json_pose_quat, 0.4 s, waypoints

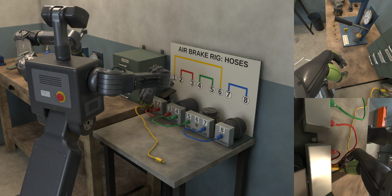R 550 -77 64, 23 52 -82, -87 -27 -41, 0, tips 14 40 126, 24 51 126, 6 53 127, -10 43 56, -22 42 51. L 392 183 295, 42 -44 -79, -19 -90 40, 16, tips 15 -31 125, 24 -62 126, 6 -62 125, -10 -40 66, -21 -39 60. Base. Camera -1042 -977 816, 82 45 -36, 48 -88 -1
{"right": {"position": [0.550, -0.077, 0.064], "rotation": [0.292, -0.794, 0.530, 0.051], "gripper": 0.000, "thumb": [0.014, 0.040, 0.126], "index": [0.024, 0.051, 0.126], "middle": [0.006, 0.053, 0.127], "ring": [-0.010, 0.043, 0.056], "little": [-0.022, 0.042, 0.051]}, "left": {"position": [0.392, 0.183, 0.295], "rotation": [0.224, 0.946, -0.045, 0.231], "gripper": 0.016, "thumb": [0.015, -0.031, 0.125], "index": [0.024, -0.062, 0.126], "middle": [0.006, -0.062, 0.125], "ring": [-0.010, -0.040, 0.066], "little": [-0.021, -0.039, 0.060]}, "base": [0.000, 0.000, 0.000]}

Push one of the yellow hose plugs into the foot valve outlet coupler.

{"right": {"position": [0.554, -0.079, 0.061], "rotation": [0.291, -0.794, 0.531, 0.051], "thumb": [0.023, 0.093, 0.092], "index": [0.015, 0.024, 0.111], "middle": [0.003, 0.026, 0.109], "ring": [-0.010, 0.044, 0.056], "little": [-0.021, 0.042, 0.051]}, "left": {"position": [0.398, 0.180, 0.293], "rotation": [0.223, 0.947, -0.045, 0.229], "index": [0.024, -0.063, 0.126], "middle": [0.006, -0.063, 0.125], "little": [-0.022, -0.039, 0.059]}, "base": [0.001, 0.000, -0.002]}
